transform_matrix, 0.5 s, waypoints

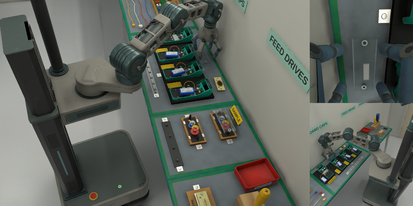R 693 108 35, 0 0 -100, -55 84 0, 93, tips 0 -56 157, 56 0 158, 0 56 157, -56 0 158. Base. Camera -63 -957 1021, 27 62 -74, 92 -39 1
matrix: -0.836 -0.549 -0.005 0.693 -0.549 0.836 -0.002 0.108 0.005 0.001 -1.000 0.035; gripper: 0.093; thumb: 0.000 -0.056 0.157; index: 0.056 0.000 0.158; middle: 0.000 0.056 0.157; ring: -0.056 0.000 0.158
base: 0.000 0.000 0.000

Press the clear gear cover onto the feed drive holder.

matrix: -0.837 -0.548 0.000 0.694 -0.548 0.837 -0.001 0.115 0.001 -0.001 -1.000 0.034; index: 0.057 0.000 0.157; ring: -0.057 0.000 0.158
